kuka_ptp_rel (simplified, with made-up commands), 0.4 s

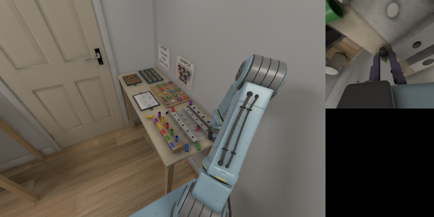R joints 61 37 12 124 -34 23 -89, 310 -334 -5, -2 -4 -100, 84 -54 0, 20. Torso joints 491. Camera 15 147 663, 67 -34 -66, -45 -89 0

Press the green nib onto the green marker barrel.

PTP_REL {A1 -0.16, A2 0.44, A3 -0.02, A4 -0.56, A5 -0.04, A6 0.17, A7 0.02}
GRIP(19.1)
